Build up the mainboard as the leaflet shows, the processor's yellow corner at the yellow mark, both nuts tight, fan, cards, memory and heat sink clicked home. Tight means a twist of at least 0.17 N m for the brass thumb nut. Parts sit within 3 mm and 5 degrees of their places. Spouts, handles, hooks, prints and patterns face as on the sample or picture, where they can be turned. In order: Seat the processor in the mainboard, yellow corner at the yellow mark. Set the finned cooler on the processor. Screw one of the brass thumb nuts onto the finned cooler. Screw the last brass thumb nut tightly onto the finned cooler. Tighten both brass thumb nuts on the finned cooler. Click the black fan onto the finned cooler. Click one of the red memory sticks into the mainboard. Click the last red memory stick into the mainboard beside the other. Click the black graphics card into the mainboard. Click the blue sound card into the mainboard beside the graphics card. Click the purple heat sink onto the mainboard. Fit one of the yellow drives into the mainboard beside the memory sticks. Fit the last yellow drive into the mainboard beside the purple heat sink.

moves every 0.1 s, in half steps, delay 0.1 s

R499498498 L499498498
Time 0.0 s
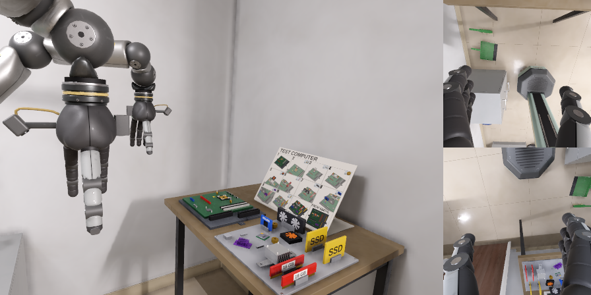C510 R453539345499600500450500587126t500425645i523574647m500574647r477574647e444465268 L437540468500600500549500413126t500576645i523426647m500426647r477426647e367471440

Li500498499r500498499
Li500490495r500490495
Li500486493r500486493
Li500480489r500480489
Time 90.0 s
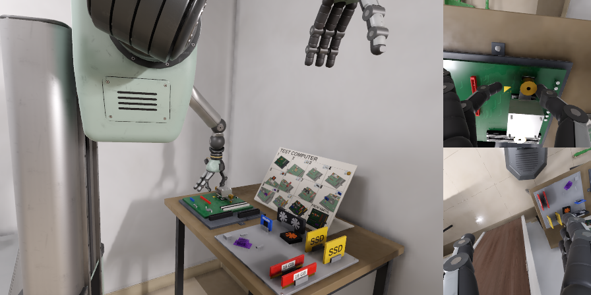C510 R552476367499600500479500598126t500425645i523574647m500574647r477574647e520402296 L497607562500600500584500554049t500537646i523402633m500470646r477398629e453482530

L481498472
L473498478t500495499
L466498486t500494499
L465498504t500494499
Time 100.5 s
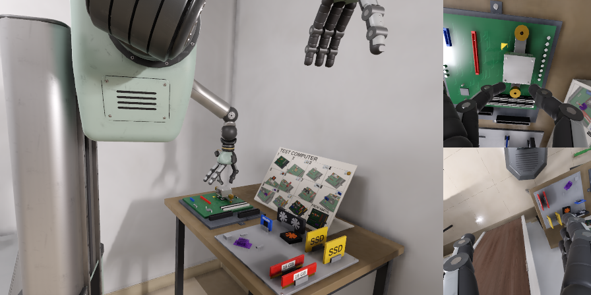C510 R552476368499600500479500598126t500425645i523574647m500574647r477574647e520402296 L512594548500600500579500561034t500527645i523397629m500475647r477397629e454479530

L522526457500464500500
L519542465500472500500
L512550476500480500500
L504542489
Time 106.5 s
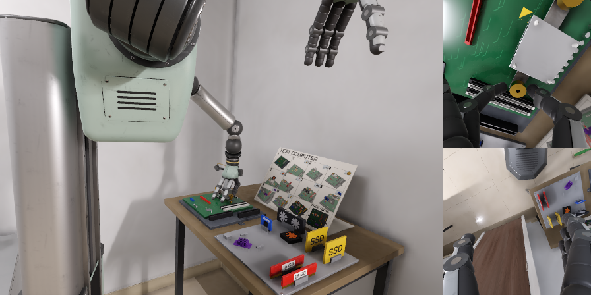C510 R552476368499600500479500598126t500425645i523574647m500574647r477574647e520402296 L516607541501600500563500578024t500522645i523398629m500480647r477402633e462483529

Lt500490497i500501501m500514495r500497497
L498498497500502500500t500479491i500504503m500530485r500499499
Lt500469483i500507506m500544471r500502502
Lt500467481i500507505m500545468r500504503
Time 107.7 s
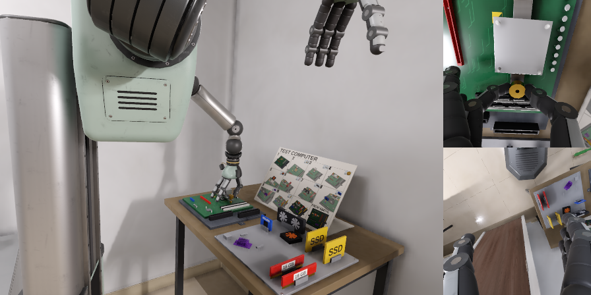C510 R552476368499600500479500598126t500425645i523574647m500574647r477574647e520402296 L516607541500600500587500549016t500518644i523415642m500484646r477415642e463483529

L498496497500516500500i500501500m500545469r500502501
L498496497500514500500i500503501r500505502
L498496497500514500500i500504502r500506503
L498496497500516500500i500504502
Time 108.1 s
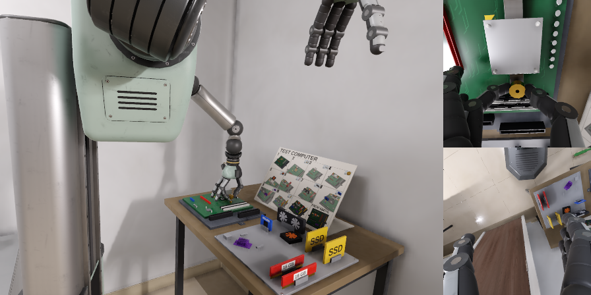C510 R552476368499600500479500598126t500425645i523574647m500574647r477574647e520402296 L516607541500600500592500539016t500518644i523418643m500484646r477419644e463483529

L498496497502516499500i500504502r500504502
L498496497502516499500
L498496497500516500500
L498496497500516500500
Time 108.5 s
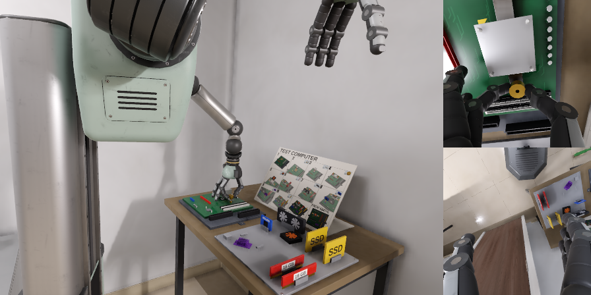C510 R552476368499600500479500598126t500425645i523574647m500574647r477574647e520402296 L516607541500600500596500529016t500518644i523421645m500484646r477422645e463483529

L498496497500514500500
hold
hold
Lt500475488m500536479
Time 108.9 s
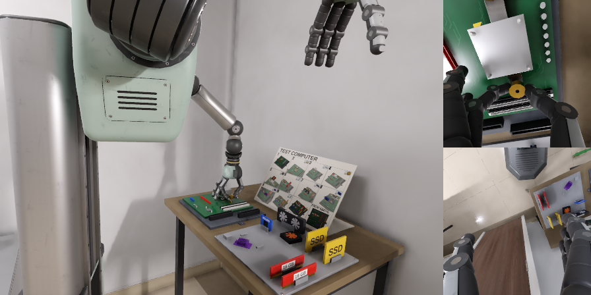C510 R552476368499600500479500598126t500425645i523574647m500574647r477574647e520402296 L516607541500600500597500523016t500518644i523422645m500484646r477422645e463483529

L498496497502502499500t500491497m500514495
Lt500501500m500500501
Lm500499500
hold
Lt500500499m500500499
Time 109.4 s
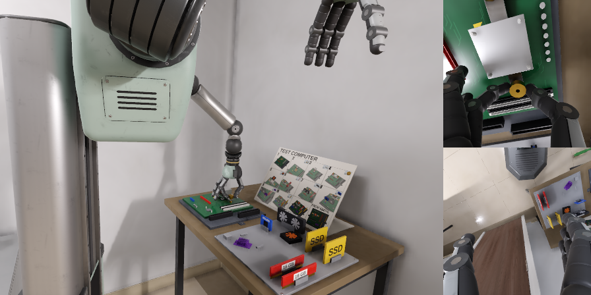C510 R552476368499600500479500598126t500425645i523574647m500574647r477574647e520402296 L516607541500600501597500523021t500521645i523422645m500482646r477422645e463483529

Lt500502499m500498499
Lt500505500i500492496m500494500r500492496
Lt500506500i500486492m500493500r500486492
Li500485491m500495501r500481488
L499494498t500502501i500487491r500485490
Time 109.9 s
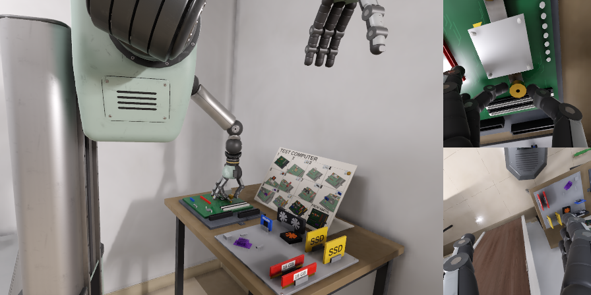C510 R552476368499600500479500598126t500425645i523574647m500574647r477574647e520402296 L516607541500600501597500522031t500525644i523413640m500477646r477413641e463483529

L499484498i500488491r500489492
L499472498i500491493r500493494
L494458505500494500500
L488448514500488500500r500497498
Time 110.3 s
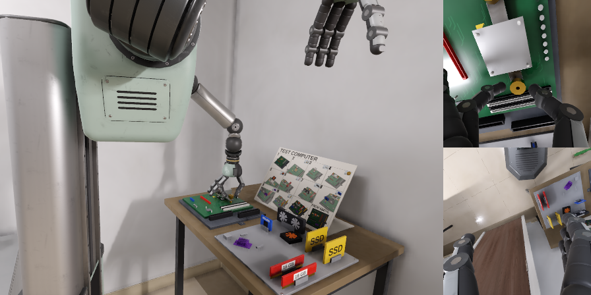C510 R552476368499600500479500598126t500425645i523574647m500574647r477574647e520402296 L516603541500600501597500523034t500527645i523399631m500475647r477400631e460481530

L478454530500478500500i500499499
L471468540500470500500i500499499
L467480549500464500500
L468490547500464500500
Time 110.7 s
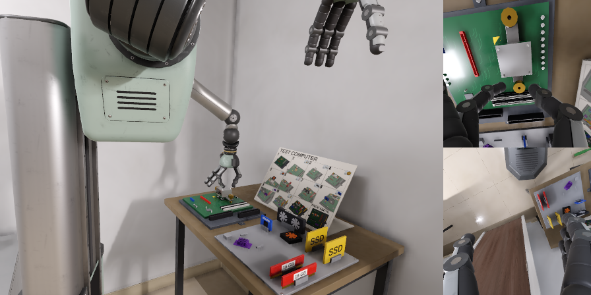C510 R552476368499600500479500598126t500425645i523574647m500574647r477574647e520402296 L511595549500600501591500541033t500527645i523398629m500475647r477397629e453478530

L468498547500464500500
L468502547500464500500
L468508547500464500500
L467516546500464500500
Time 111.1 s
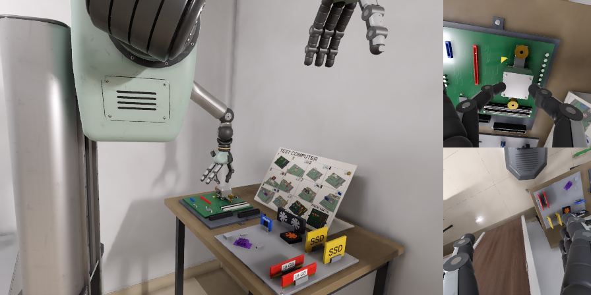C510 R552476368499600500479500598126t500425645i523574647m500574647r477574647e520402296 L504595560500600500577500564033t500527645i523397629m500475647r477398629e452479530

L474534535500472500500
L483550523502482499500
L491546512
L497530502500498500500e525510496
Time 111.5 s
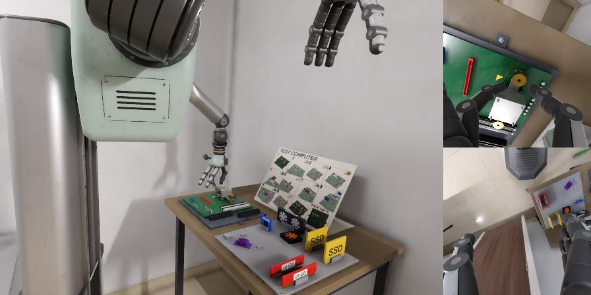C510 R552476368499600500479500598126t500425645i523574647m500574647r477574647e520402296 L499604567500600500564500577033t500527645i523397629m500475647r477398629e456483530

L499514496
hold
hold
hold
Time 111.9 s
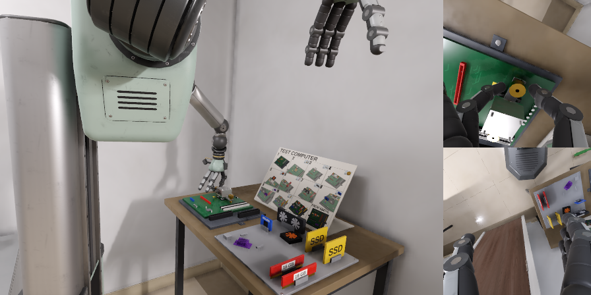C510 R552476368499600500479500598126t500425645i523574647m500574647r477574647e520402296 L500607567500600500563500577033t500527645i523397629m500475647r477398629e458483530

L499498498502496499500t500498500m500502500
L499498498503490500500t500494500m500506500
Lt500491500m500509500
Lt500497500m500501500
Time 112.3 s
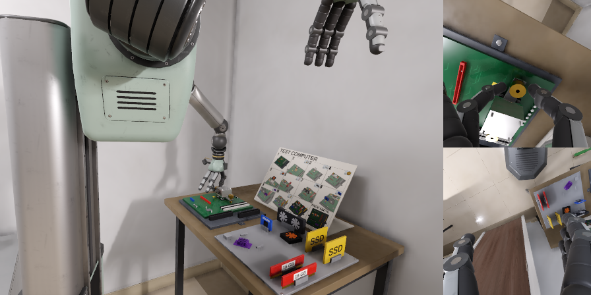C510 R552476368499600500479500598126t500425645i523574647m500574647r477574647e520402296 L500607567500600501560499580028t500524645i523397629m500478647r477398629e458483530

Lt500490497i500502502m500514495r500501501
Lt500479491i500506505m500530485r500504503
L498498497500502500500t500468483m500543472r500506505
L499496498500504500500t500467481i500506505m500544469r500506505
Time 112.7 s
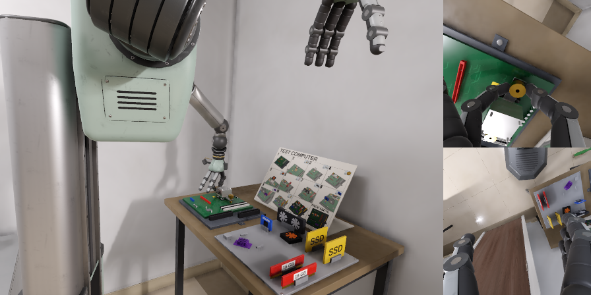C510 R552476368499600500479500598126t500425645i523574647m500574647r477574647e520402296 L500607567500600501560499580018t500520645i523401632m500484646r477400632e458483530

L499496498500518500500t500467481i500506505m500544469r500506505
L498496497500532500500i500506505r500506505
L498496497502538499500t500468482i500507505r500507505
L498496497502540499500
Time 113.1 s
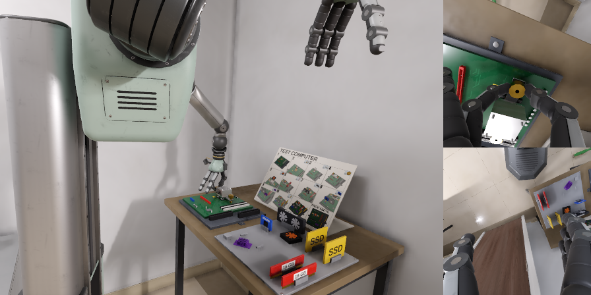C510 R552476368499600500479500598126t500425645i523574647m500574647r477574647e520402296 L500607567500600501573500569016t500518644i523407637m500484645r477407637e458483530

L498496497500542500500
L498496497500542500500i500503502r500503502
L499496496500544500500
L499496496500542500500
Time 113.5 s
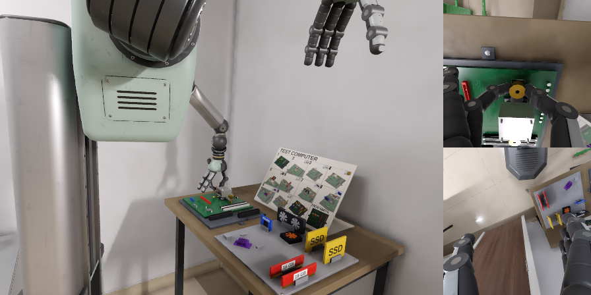C510 R552476368499600500479500598126t500425645i523574647m500574647r477574647e520402296 L499607567500600501590500544016t500518644i523412641m500484645r477412640e458483530

L499496496500526500500
hold
L498496497502504499500
hold
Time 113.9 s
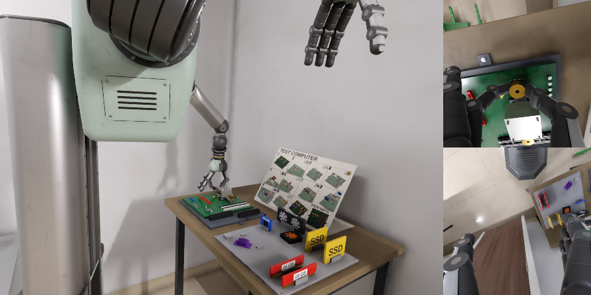C510 R552476368499600500479500598126t500425645i523574647m500574647r477574647e520402296 L500607567500600501595500530016t500518644i523413641m500484645r477413641e458483530

hold
Lt500475488m500536479
Lt500491497m500514495
Lt500501500m500500501
Lm500499500
hold
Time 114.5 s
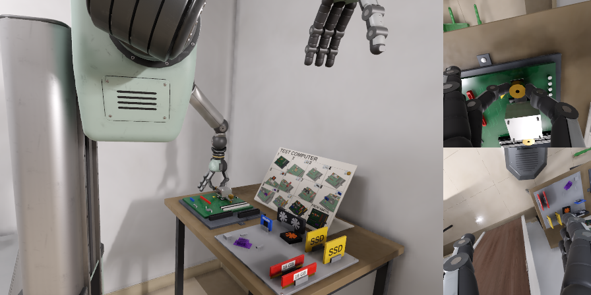C510 R552476368499600500479500598126t500425645i523574647m500574647r477574647e520402296 L500607567500600501596499529020t500520644i523413641m500483646r477413641e458483530

Lt500500499m500500499
Lt500502499m500498499
Lt500504500m500496500
Lt500504500m500496500
L498496497t500502500i500498499r500498499
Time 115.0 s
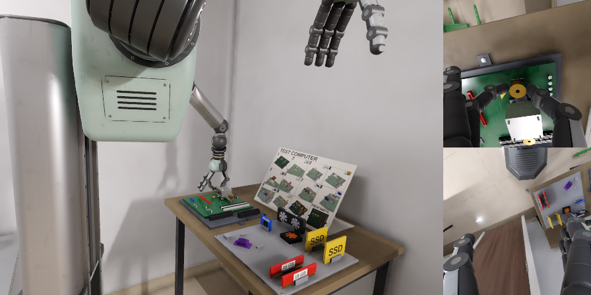C510 R552476368499600500479500598126t500425645i523574647m500574647r477574647e520402296 L499607567500600501596499529027t500524644i523413641m500479646r477413641e458483530

Li500492494m500498501r500492494
L499490498t500501501m500498501r500489492
L500482497i500489491
L500472497t500501501i500488491
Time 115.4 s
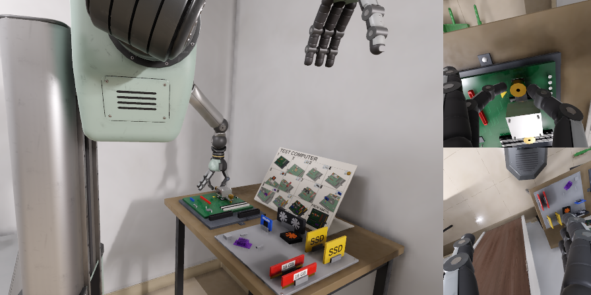C510 R552476368499600500479500598126t500425645i523574647m500574647r477574647e520402296 L500605567500600501596499529031t500525645i523409639m500477647r477405636e457482530

L498466497t500501500m500499500r500496496
L498470497r500496496
L499478498
L499488498i500498498r500493494
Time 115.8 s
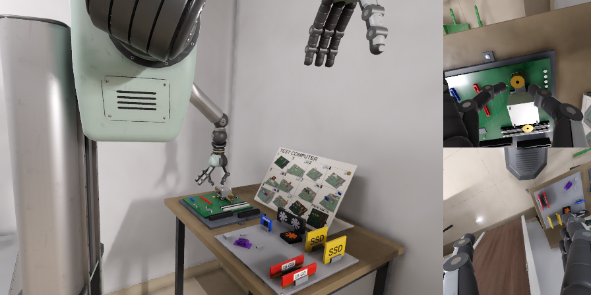C510 R552476368499600500479500598126t500425645i523574647m500574647r477574647e520402296 L499600567500600501596499529032t500526645i523399630m500476647r477403634e454480530

hold
hold
Lr500498498
hold
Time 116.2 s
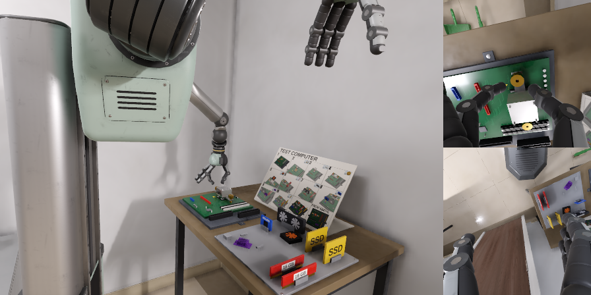C510 R552476368499600500479500598126t500425645i523574647m500574647r477574647e520402296 L500599567500600501596499529033t500526645i523397629m500476647r477398629e454480530

Lt500507503i500504503m500493502r500504503
Lt500523505i500513509m500477504r500513509
Lt500540503i500522514m500463502r500522514
Lt500539499i500524514m500462499r500524514
Lt500532495m500472496
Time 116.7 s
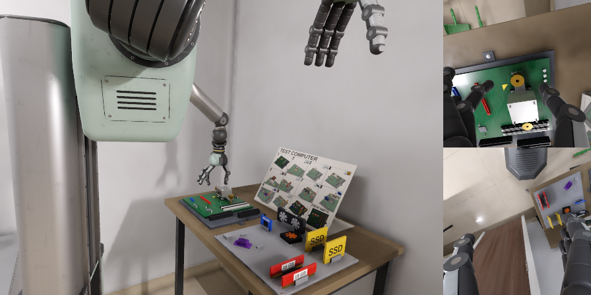C510 R552476368499600500479500598126t500425645i523574647m500574647r477574647e520402296 L500599567500600501596499529097t500557650i523416642m500443650r477417642e454480530

Lm500483497
Lt500510497m500492498
hold
L498496497t500497499i500503500m500501499r500503500
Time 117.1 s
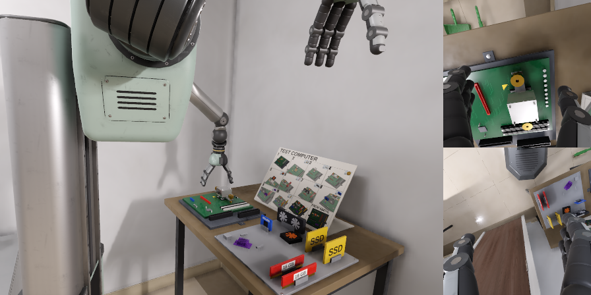C510 R552476368499600500479500598126t500425645i523574647m500574647r477574647e520402296 L500599567500600501596499529126t500574645i523425646m500426647r477425646e454480530

L498486497t500491499i500506500m500505499r500506500
L501474494500498500500t500489500i500509500m500508500r500508500
L514470476500490500500t500490500i500510500m500510500r500510500
L528472455500478500500t500492500i500510500m500510500r500510500
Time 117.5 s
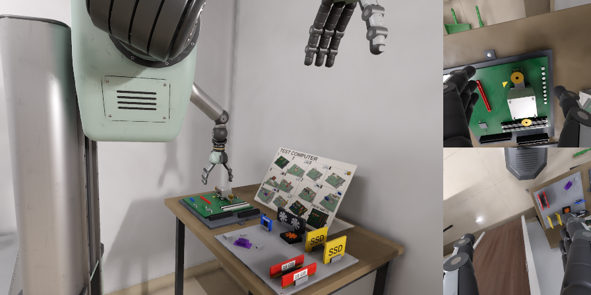C510 R552476368499600500479500598126t500425645i523574647m500574647r477574647e520402296 L501595565500600501595499532112t500564645i523435647m500435647r477435647e451478530

L541482438500470500500t500494500i500510500m500511500r500511500
L546490429500466500500t500495500i500511500m500511500r500511500
L546496426500464500500t500495500i500512500m500511500r500511500
L548500428500464500500t500494499i500512500m500511500r500511500
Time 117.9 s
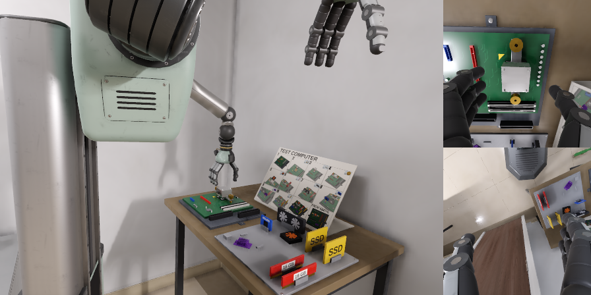C510 R552476368499600500479500598126t500425645i523574647m500574647r477574647e520402296 L511593551500600501584499554092t500557646i523448647m500448647r477448647e453478530

L548502428498466501500t500493499i500512500m500511500r500511500e540500499
L548502428497466500500t500493499i500505500m500505500r500505500e544500498
L549500429500464500500t500492500i500505500m500505500r500505500
L548502425500462500500t500491500m500504500r500504500
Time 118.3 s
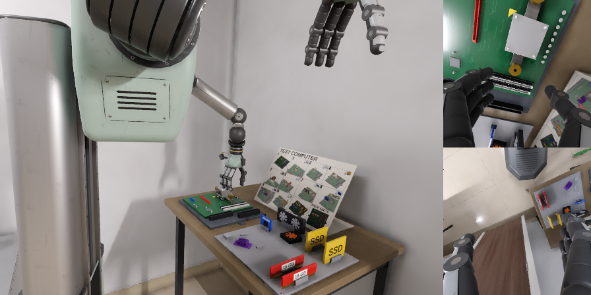C510 R552476368499600500479500598126t500425645i523574647m500574647r477574647e520402296 L522594536500600501567500574076t500550645i523457647m500457647r477457647e462479530

L548502425500464500500t500498500i500503500m500503500r500503500
L546504429500464500500t500482499i500512499m500511499r500511499
L548502428500464500500t500499500i500501500m500501500r500501500
L546502426500464500500t500498500
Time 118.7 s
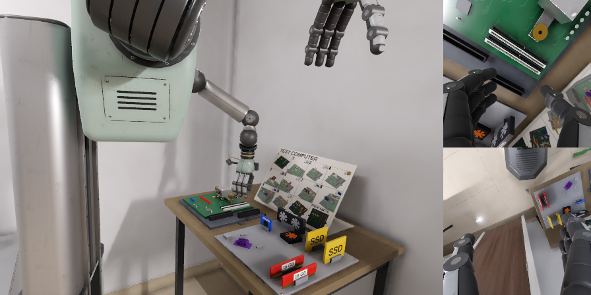C510 R552476368499600500479500598126t500425645i523574647m500574647r477574647e520402296 L533595520499600501544499590058t500540645i523465646m500464646r477464646e473481528

L549502426500464500500t500501500i500496500m500497500r500497500
L548502428499464498500t500501500i500497500m500498500r500498500e561510481
L548502425499464498500
L548502428500464500500m500499500
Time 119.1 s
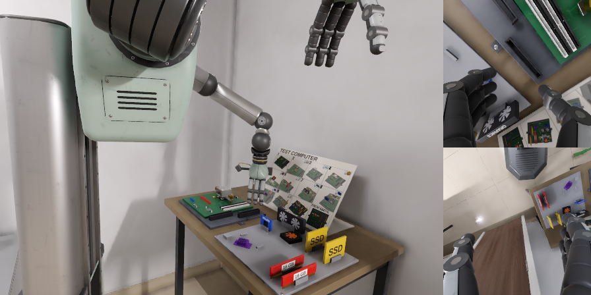C510 R552476368499600500479500598126t500425645i523574647m500574647r477574647e520402296 L544596504500600500518500598063t500542645i523461646m500461647r477461647e485484524

L548504428500464500500
L546504429500466500500
L549504426500464500500
L549506426499464498500
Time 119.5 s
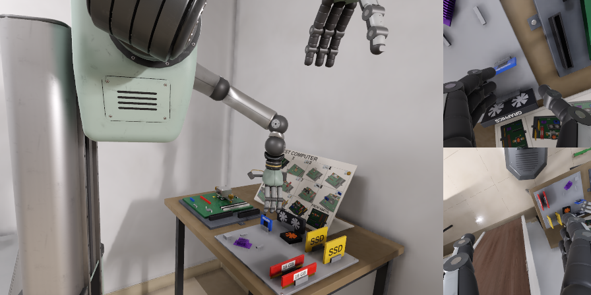C510 R552476368499600500479500598126t500425645i523574647m500574647r477574647e520402296 L555597489499600500491500600064t500542645i523460646m500461647r477461647e498489517

L546512426499464498500e563518454
L546516426500464500500e561524448
L544524436502468499500e551532448
L534536443500472500500e544536448
